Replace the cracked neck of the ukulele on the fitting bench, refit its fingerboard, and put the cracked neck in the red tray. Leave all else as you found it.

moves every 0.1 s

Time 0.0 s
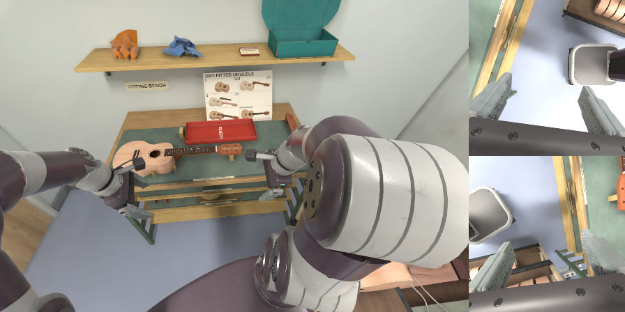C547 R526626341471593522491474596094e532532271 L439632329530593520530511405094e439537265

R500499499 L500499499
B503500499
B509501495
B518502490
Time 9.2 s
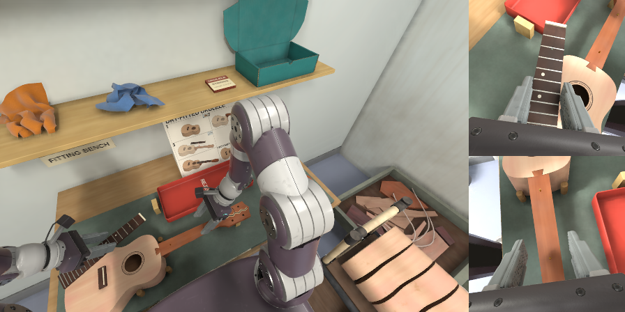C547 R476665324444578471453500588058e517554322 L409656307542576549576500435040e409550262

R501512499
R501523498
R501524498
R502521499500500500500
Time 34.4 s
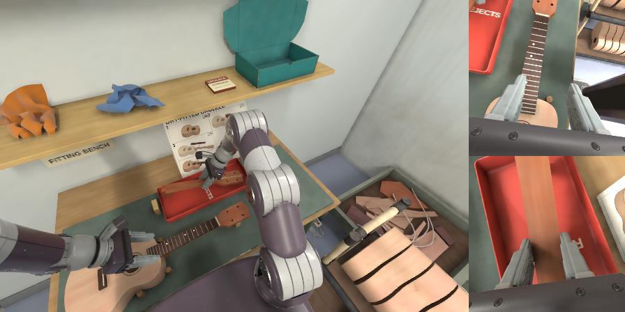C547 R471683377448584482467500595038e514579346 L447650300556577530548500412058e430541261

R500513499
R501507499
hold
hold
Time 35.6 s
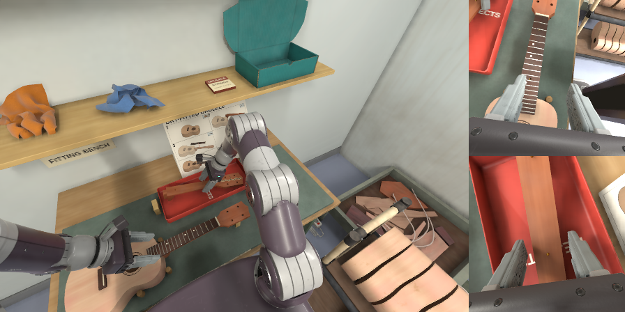C547 R471683377448584483468500595058e514580347 L447650300556577530548500412058e430541261

R501473498
R502469495
R507468488
R511469480
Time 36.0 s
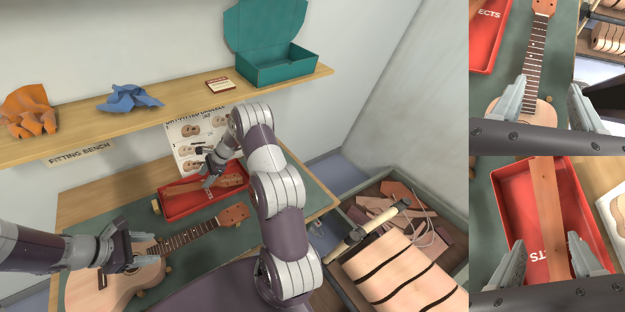C547 R473670374448584483468499595058e516570342 L447650300556577530548499412058e430541261

R514470474
R515473473
R514477476
R511482481
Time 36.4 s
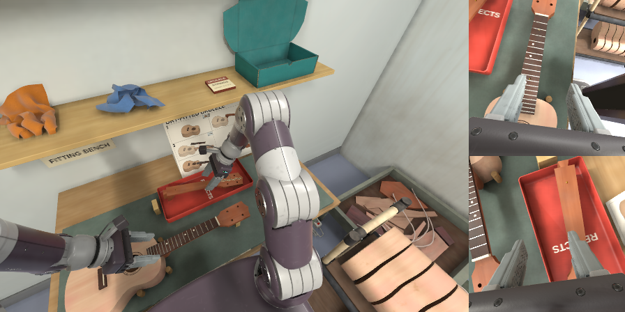C547 R479659364448584484468499595058e520557332 L447650300556577530548500412058e430541262

R506490489
hold
hold
hold
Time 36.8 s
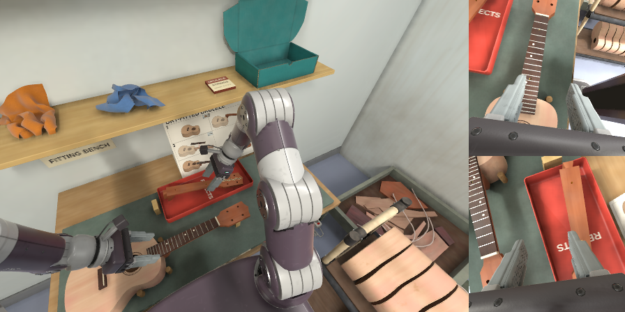C547 R480658362448584483468500595058e521555330 L447650300556577530548499412058e430541262

hold
hold
hold
hold
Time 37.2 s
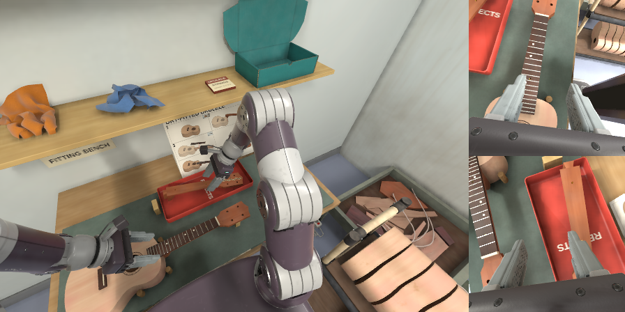C547 R480658362448584483468500595058e521555330 L447650300556577530548500412058e430541262

hold
hold
hold
hold
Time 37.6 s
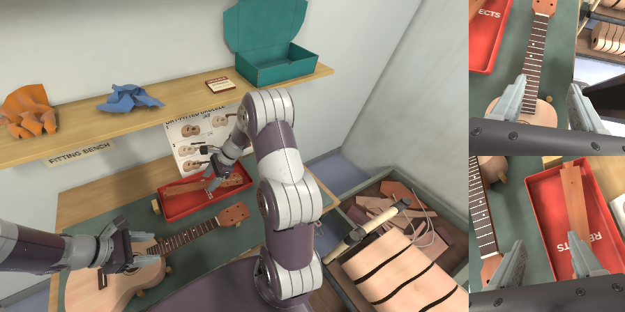C547 R480658362448584483468500595058e521555330 L447650300556577530548500412058e430541262

hold
hold
hold
hold
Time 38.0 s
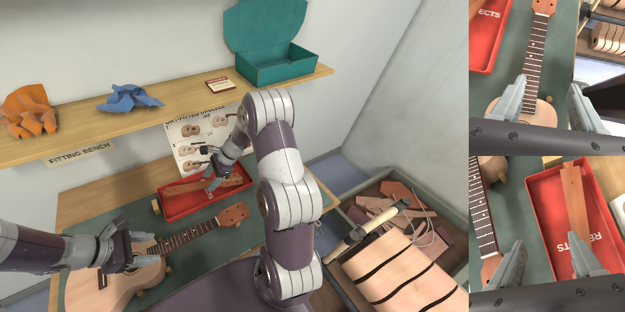C547 R480658362448584483468500595058e521555330 L447650300556577530548500412058e430541262

done
